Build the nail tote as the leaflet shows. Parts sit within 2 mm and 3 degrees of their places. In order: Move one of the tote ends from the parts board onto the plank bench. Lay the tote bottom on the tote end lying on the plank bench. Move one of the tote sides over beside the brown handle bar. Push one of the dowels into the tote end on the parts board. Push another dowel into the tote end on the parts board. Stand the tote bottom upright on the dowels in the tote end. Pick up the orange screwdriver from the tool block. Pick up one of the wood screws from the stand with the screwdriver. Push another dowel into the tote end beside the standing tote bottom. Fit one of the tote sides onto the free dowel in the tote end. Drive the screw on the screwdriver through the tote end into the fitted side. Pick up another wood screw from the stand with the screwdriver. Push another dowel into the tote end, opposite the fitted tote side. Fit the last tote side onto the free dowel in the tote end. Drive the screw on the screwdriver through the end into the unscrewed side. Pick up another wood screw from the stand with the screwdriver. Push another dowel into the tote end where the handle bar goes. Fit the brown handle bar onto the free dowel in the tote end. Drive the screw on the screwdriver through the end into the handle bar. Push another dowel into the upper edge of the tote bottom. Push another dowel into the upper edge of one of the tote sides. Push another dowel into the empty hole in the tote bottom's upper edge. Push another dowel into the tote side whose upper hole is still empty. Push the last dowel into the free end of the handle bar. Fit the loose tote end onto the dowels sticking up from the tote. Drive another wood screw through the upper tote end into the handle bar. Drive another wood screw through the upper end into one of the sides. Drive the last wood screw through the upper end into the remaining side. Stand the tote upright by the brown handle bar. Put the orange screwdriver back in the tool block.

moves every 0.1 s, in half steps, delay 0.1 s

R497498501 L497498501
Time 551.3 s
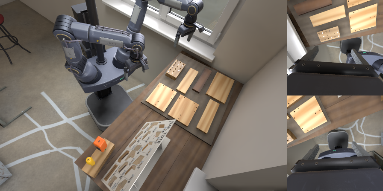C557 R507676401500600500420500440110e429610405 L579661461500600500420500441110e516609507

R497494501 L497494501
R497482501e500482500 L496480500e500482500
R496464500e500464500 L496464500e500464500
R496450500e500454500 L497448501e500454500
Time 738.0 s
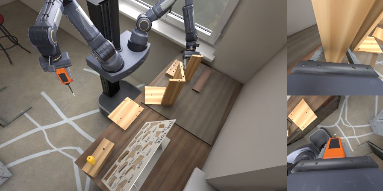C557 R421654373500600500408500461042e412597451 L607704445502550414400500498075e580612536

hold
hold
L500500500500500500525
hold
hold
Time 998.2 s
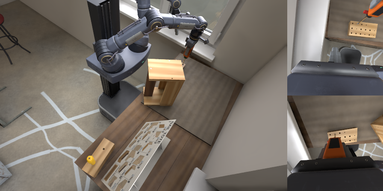C557 R601691475500600500440500420042e527620452 L586690524529594481447499415000e506587542

hold
hold
hold
hold
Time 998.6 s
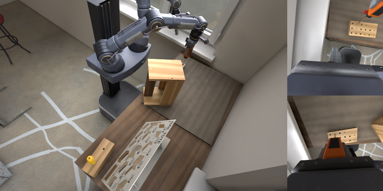C557 R601691475500600500440500420042e527620452 L586690524529594481447499415000e506587542

hold
hold
hold
hold
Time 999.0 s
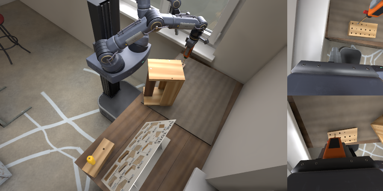C557 R601691475500600500440500420042e527620452 L586690524529594481447499415000e506587542

R496498500
R496500500
R496502500
hold
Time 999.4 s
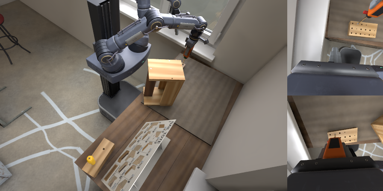C557 R601692475500600500440500420042e527620452 L586690524529594481447499415000e506587542

R496500499
R496500499
R496500499
R496500500
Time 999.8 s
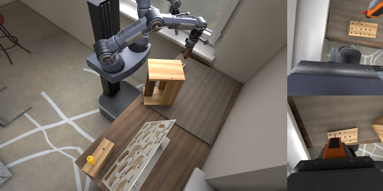C557 R601692475500600500440500420042e527620452 L586690524529594481447499415000e506587542

hold
hold
hold
R498496499500500500500
hold
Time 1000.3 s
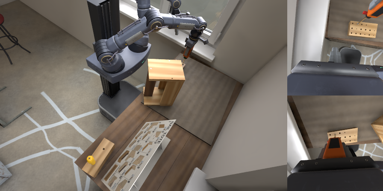C557 R601692475500600500440500420042e527620452 L586690524529594481447499415000e507587542

hold
hold
hold
R496498500
R496500500
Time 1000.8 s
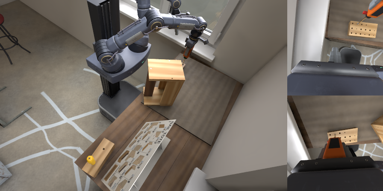C557 R601692475500600500440500420042e527621452 L586690524529594481447499415000e506587542

R496502499
R498504499
hold
hold
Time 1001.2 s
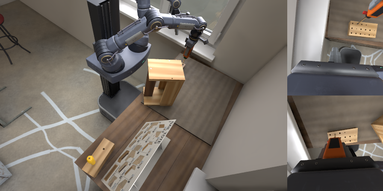C557 R601692475500600500440500420042e527620452 L586690524529594481447500415000e507587542

R496504499
hold
hold
hold
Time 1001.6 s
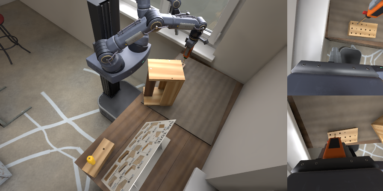C557 R601692475500600500440500420042e527620452 L586690524529594481447499415000e507587542

hold
hold
hold
hold
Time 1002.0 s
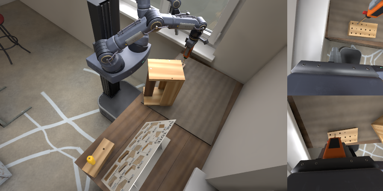C557 R601692475500600500440500420042e527620452 L586690524529594481447499415000e507587542

hold
hold
hold
R496502499
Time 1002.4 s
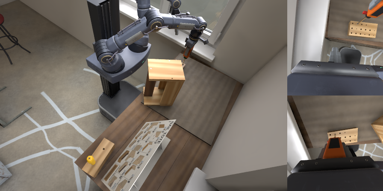C557 R601692475500600500440500420042e527620452 L586690524529594481447499415000e507587542

hold
R496504499
hold
hold
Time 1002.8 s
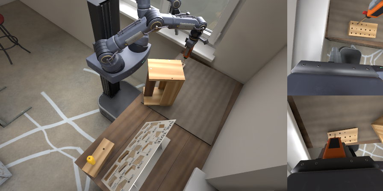C557 R601692475500600500440500420042e527620452 L586690524529594481447499415000e507587542

hold
hold
hold
hold
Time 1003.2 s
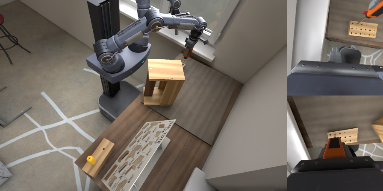C557 R601692475500600500440500420042e527620452 L586690524529594481447499415000e507587542

R498502499
hold
R496504499
hold
